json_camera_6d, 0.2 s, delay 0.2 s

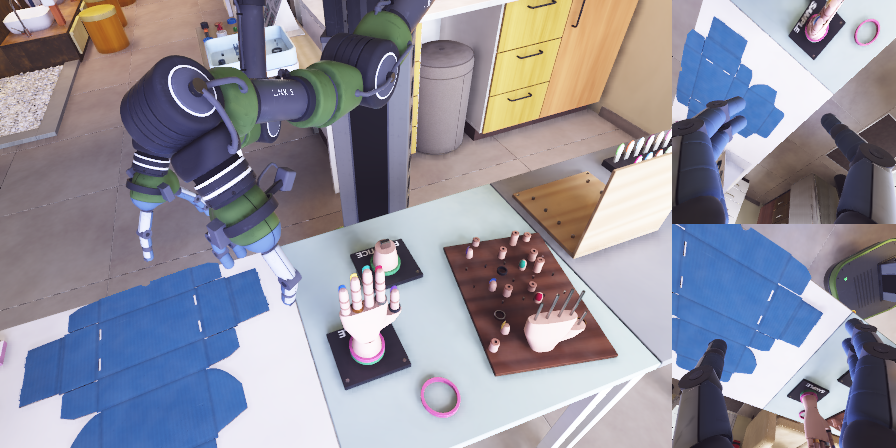R -322 12 833, 9 70 71, 56 -63 54, 126, tips 0 -75 146, 12 74 147, -12 74 147. L -100 65 537, 1 65 76, 78 47 -41, 84, tips 0 51 146, 12 -50 147, -12 -50 147. Base. Camera 792, -10 -70 -71
{"right": {"position": [-0.322, 0.012, 0.833], "rotation": [-0.821, -0.349, 0.451, 0.563, -0.627, 0.539], "gripper": 0.126, "thumb": [0.000, -0.075, 0.146], "index": [0.012, 0.074, 0.147], "middle": [-0.012, 0.074, 0.147]}, "left": {"position": [-0.100, 0.065, 0.537], "rotation": [0.628, -0.597, 0.499, 0.778, 0.475, -0.411], "gripper": 0.084, "thumb": [0.000, 0.051, 0.146], "index": [0.012, -0.050, 0.147], "middle": [-0.012, -0.050, 0.147]}, "base": [0.000, 0.000, 0.000]}

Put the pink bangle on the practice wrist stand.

{"right": {"position": [-0.322, 0.012, 0.833], "rotation": [-0.821, -0.350, 0.451, 0.563, -0.627, 0.538], "gripper": 0.126, "thumb": [0.000, -0.075, 0.146], "index": [0.012, 0.074, 0.147], "middle": [-0.012, 0.074, 0.147]}, "left": {"position": [-0.032, 0.083, 0.546], "rotation": [0.655, -0.584, 0.479, 0.755, 0.483, -0.444], "gripper": 0.097, "thumb": [0.000, 0.058, 0.146], "index": [0.012, -0.057, 0.147], "middle": [-0.012, -0.056, 0.146]}, "base": [0.000, 0.000, 0.000]}
